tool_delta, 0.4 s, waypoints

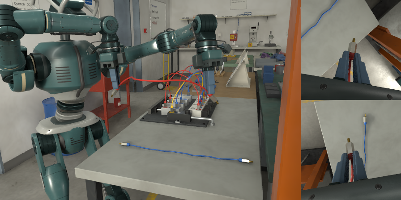R -129 183 915, 8 100 3, 22 -5 97, 10. L 183 188 799, 5 98 -21, 25 -22 -95, 10. Base. Camera 469, -1 26 97, 100 3 0

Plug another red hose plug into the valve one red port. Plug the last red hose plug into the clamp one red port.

R417591490500450492491 L530433454504455464491 B500500500
